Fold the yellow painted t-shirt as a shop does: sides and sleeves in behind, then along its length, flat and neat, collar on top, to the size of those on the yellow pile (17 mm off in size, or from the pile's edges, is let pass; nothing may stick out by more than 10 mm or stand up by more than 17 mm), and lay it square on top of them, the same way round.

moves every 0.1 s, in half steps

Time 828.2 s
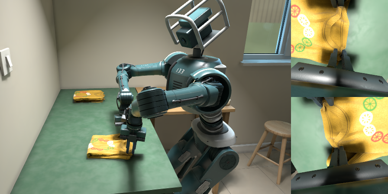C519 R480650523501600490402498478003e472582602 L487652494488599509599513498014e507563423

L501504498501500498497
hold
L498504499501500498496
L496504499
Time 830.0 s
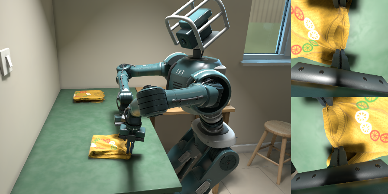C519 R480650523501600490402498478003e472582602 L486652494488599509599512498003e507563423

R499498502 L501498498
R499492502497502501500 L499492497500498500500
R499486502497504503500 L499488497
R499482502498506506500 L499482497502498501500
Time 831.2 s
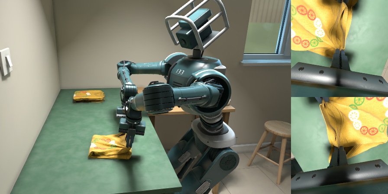C519 R480642524492599486402490486003e472578606 L485643492487598511599513502003e511558420

hold
hold
R504504501 L504504500
R509508504498500499500 L510508502501500498500
R515512506 L516512504
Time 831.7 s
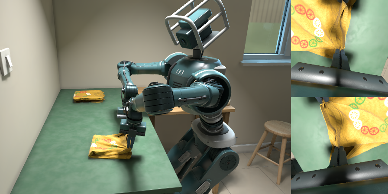C519 R481643524492599485402490486003e473579606 L487644492487599511599513502003e511559420

R521514508 L521514506
R524512509501500498500 L525512507501500498500
R526508510 L527508508
R526504510499500497500 L529504509501500498500
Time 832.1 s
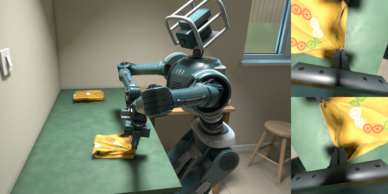C519 R486645526493599485401491486003e473580607 L492646494488599512599512502003e510561420

R526500510 L529500509e495496502
R526500510501500498500 L529500509501500498500
R528502511 L529502509
R528502511501498498500 L529502509501500496500
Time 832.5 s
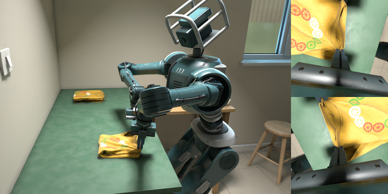C519 R492645529494599485401492486003e474581608 L499647496489599512599510502003e509561421

R526500510501498498500 L527500508501498496500
R528500511501498496500 L529500509
R528500511 L528500511499498497500
R528500511501498498500 L530500511
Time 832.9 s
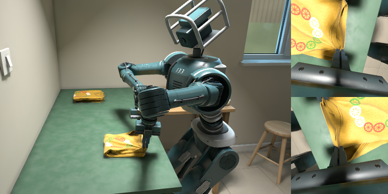C519 R498645531496599485401494484003e474582609 L505647498491599512600508504003e508562422

R528500511501498498500 L530500511499498497500
R528500511503498499500 L530500511
R525500512503498499500 L526500510501498496500
R521500508501498498500e499498497 L521502508
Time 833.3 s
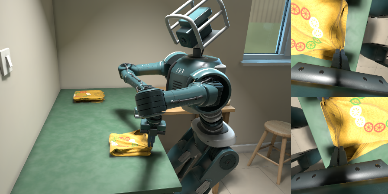C519 R504645533497599486402495482003e474582609 L511646500493599512600507505003e506564424

R515500506e498494499 L512502507499500497500e491500514
Re499496497 L507500505e491496514
L502500501e497494503
R500500500
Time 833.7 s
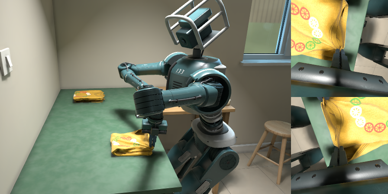C519 R505645534498599486402495482003e474582609 L512647501494599512600506505003e504564426

hold
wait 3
R498494499 L498494499501498498500
R498486499501500498500 L498488499501496498500
R496478500501500496500 L496480499501496498500
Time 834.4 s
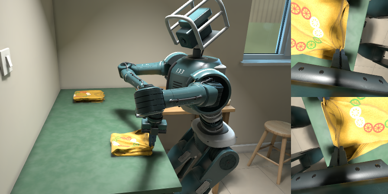C519 R505644534498599487402496482003e474581609 L511645501494599512600505506003e505563425

R491474501500500496500 L496474499501496496500
R487468499500500496500 L492468499502494494500
R484466498500500496500 L488466498502494494500
R482466497 L484466496501496496500
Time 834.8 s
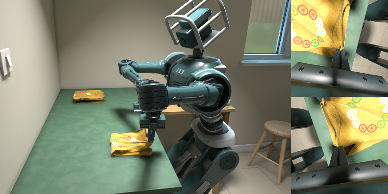C519 R503637534502599487402499482003e474577611 L510639501497599513599502510003e508558423

R480466497501500498500 L482468495501496498500
R475470497 L480470497
R472472496 L476470495
R470472495 L470472495
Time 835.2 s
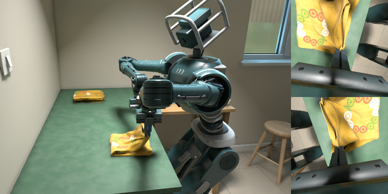C519 R498631533503599487402500482003e474573612 L505632500497599514599501512003e511554421

R466474493 L466474493
R462476494 L462474494
R460478493 L460478493
R460482493 L458482492e504488500
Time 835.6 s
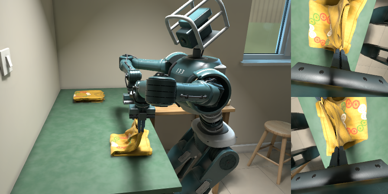C519 R490625532503599487402500482003e474570613 L497627498498599513599501512003e513552420

R460486493 L460484493
R460488493 L460486493
R462488494 L460488493
R462490494 L460490491
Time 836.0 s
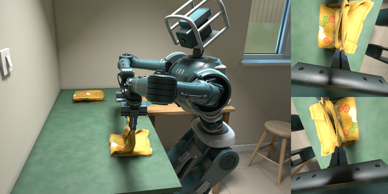C519 R481622530503599487402500482003e474569612 L488624497498599514599501512003e513551420

R460490493499500502500 L460492491499500502500
R459492491 L460492493
R460492493499500504500 L460492493
R460494493e498490493 L458492492500500504500
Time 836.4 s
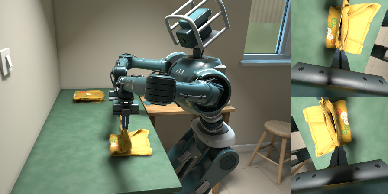C519 R472620528502599486402499482003e474569611 L480622495497599513599501512003e512552421

R460496493 L460494493
R462498492499500502500 L462496494e492496510
R468498494 L468498494499498502500
R477498498501500503500 L476498495
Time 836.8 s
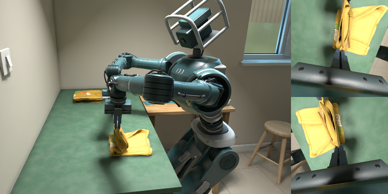C519 R464619527500599486402498482003e473567609 L472621494495599513599503512003e511551422

R485500499 L484500496
R492500499499500502500
R496500499
L500500500
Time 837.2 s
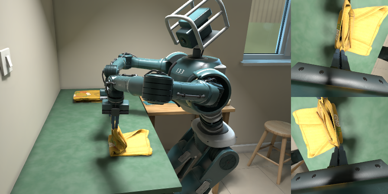C519 R462619526499599486402497482003e473567609 L470621493494599513599504512003e510552422

hold
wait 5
R496498500 L494498500
R490496498 L488496498499500502500
R482496497499500502500 L482496497499500504500
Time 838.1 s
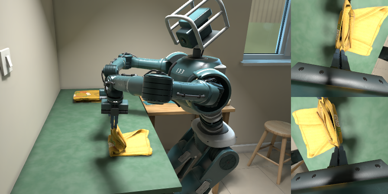C519 R461619526499599486402497482003e473567609 L468620493494599513599504512003e510552423

R475496497500500504500 L477494498499500504500
R469494497500502506500 L471494497499500504500
R464494495500502506500 L465494495500500506500
R461494496498500506500 L460496493500500506500
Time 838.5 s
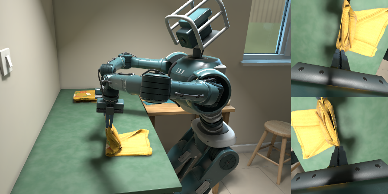C519 R455618525496599486402493482003e473567607 L462619492491599512599508512003e509552424

R459496495497500507500 L458496492500500506500
R457498494499500508500 L457496494499498508500e491494514
R457498494499500508500 L459496495499498508500
R459498495499500508500 L459496495499500508500
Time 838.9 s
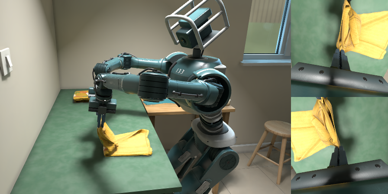C519 R446617524491598484402488482003e472567605 L453618491486598511598513513003e507551426

R461500496500502506500 L459500495497500507500
R461500496500502506500 L460500493497498507500
R459502495497500507500 L460500493500498506500
R459504495497500507500e498496489 L460504493499500508500
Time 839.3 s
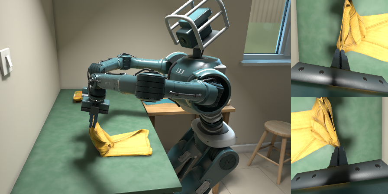C519 R437617523486598483403483483003e472567602 L445618489481598510598518513003e505552428

R461510496499500508500 L461510496499500508500e489506513
R461514496499500508500 L462514494499500508500e489504513
R462518494499502508500 L462518494499500508500
R462522494499502508500 L462522494499500508500
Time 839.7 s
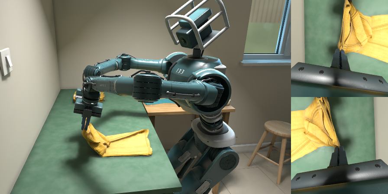C519 R429620522480597483404478484003e471568600 L436621488475596509596524512003e502554431

R463526496499500508500 L462524494499498508500
R465528495497500507500 L464526495499498508500
R467528496499500508500 L465526497498500506500
R469528497500500506500 L468528494498500506500
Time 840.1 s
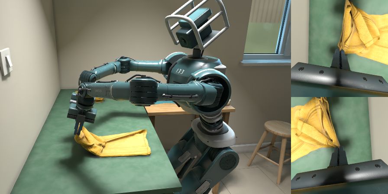C519 R421626521475595482405472484003e471571597 L428627487471595508595528513003e499558434

R469528497498500506500 L470528495500498506500
R469530497499500504500 L470530495500498506500
R471532497500500504500 L472532496
R474536496500502504500 L472536496499500504500
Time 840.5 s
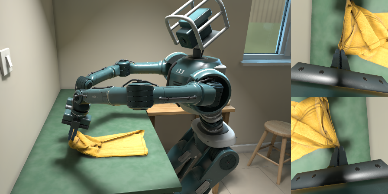C519 R414632520472594481406469484003e470575593 L422634486467594508594532513003e497563437

R474538496498502506500 L474536496498500506500e489516517
R475538499498500506500 L474536496500500506500
R477536498 L475536497500500504500
R478534496500500504500 L478536496499500504500
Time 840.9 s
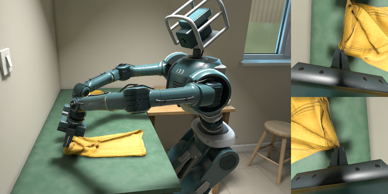C519 R409640519469593480407466485003e471580590 L416642485464593507593535513003e495568440

R480532497 L480532497499500504500
R485528499499500504500 L484526498500498504500
R487522499499500504500 L487524499500498504500
R492518499 L490518498
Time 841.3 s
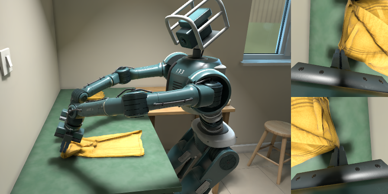C519 R405646518467592480408464485003e471584586 L413648485462592507592537513003e493572443

R494514500 L492514499499500502500
R496506500499500502500
hold
hold
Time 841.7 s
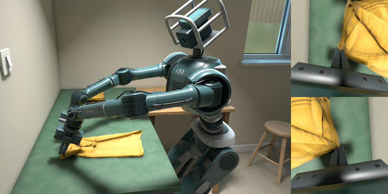C519 R404648518466592480408463485003e472585586 L412649485461592506592538513003e493573444

hold
hold
R497504501 L497504497
R495506502 L495506496
R493508502 L495508496
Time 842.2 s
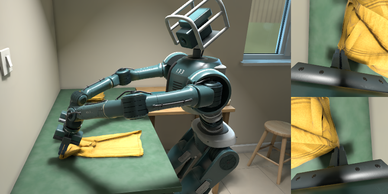C519 R404649519466592480408463485003e472585585 L411650484461592506592538513003e493574444

R493508502500500500511 L495508496500500500511
R496506500 L496506499
R496502499502500501513 L496502499500500500514
R498502499 L496500500
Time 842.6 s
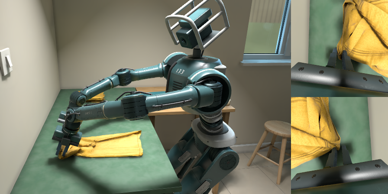C519 R402649519466592480408462485016e472586584 L410651483461592507592538513017e493575444

R496504499501500498505 L496502500500500500504
R496504499 L494502500
R496504499500500500504 L494502500500500500504
R494504500 L494500500
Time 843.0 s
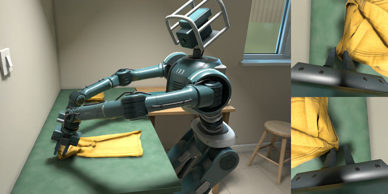C519 R401648519466592480408463486025e472586583 L409650483461592506591538513025e493575445

R494504500500500500504 L494500498500500500504
R494500500 L494498498
R496500499502500501503 L496496499500500500503
R498496499 L497492497
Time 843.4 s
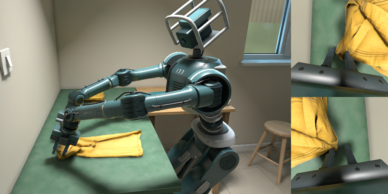C519 R400648518466592480408463486031e472586582 L408650483461592507592538513032e492575446

R499490502501500498503 L500488496501500498503
R499478504 L500478496
R499470504501500498500 L500468494499500497500e501476496
R499464504501500496500 L501464492500500496500
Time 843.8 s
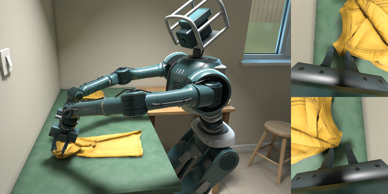C519 R400643519467592481408464485034e471583583 L408644482462592506592537513034e493573445

R500464504500500494503 L503464493500502494503
R505466508500498494500e496476509 L511468489502502494500
R513466516498498493500 L520466486505500493500
R526466523498500489500 L534466485505500491500
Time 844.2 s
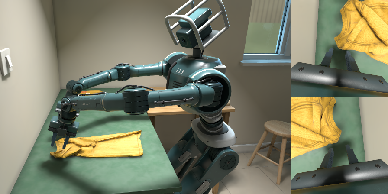C519 R402636522472594480406469485037e471579585 L411637479467594509594532513037e494569442

R535466526498500489500 L544468485506502490500
R544468532499498487500 L554468482507502488500
R549470534497498486503 L560470484507502488503
R552474531497498486500 L561476487507502488500e534478455
